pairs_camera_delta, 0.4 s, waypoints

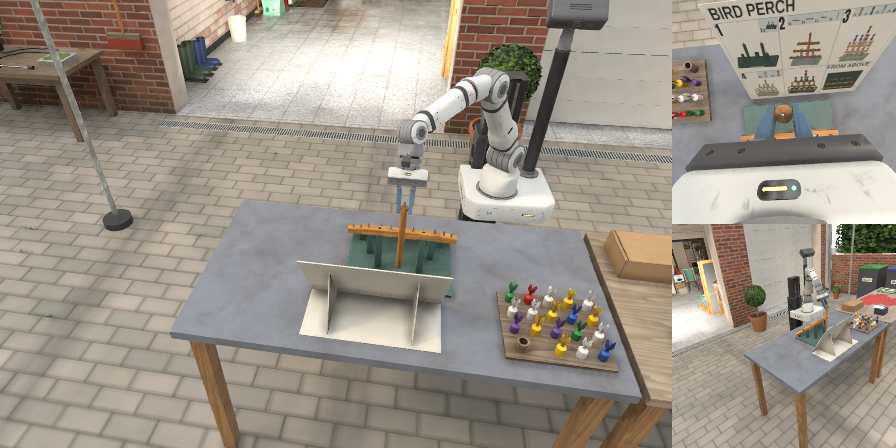R 200 -41 1353, -7 98 19, -99 -10 14, 23. Base. Camera 1126, -1 -78 -62

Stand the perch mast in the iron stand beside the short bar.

position x=+0 y=+5 z=+4 grip=-9 | base forward=+0 left=+0 turn_left=+0.0
